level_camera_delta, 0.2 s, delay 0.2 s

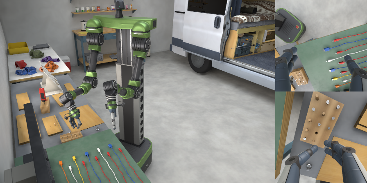R -474 960 1397, -1 100 0, -83 0 56, 16, tips 0 -17 145, 12 16 147, -12 16 146. L -164 807 1235, 5 100 1, 12 1 -99, 125, tips 0 72 145, 12 -70 147, -12 -71 146. Base. Camera 1045, 0 43 90, 100 1 0

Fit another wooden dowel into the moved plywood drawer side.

R523499486500494499501t500500500i500500500m500500500 L500500500500500500501t500500500i500500500m500500500 B500500500
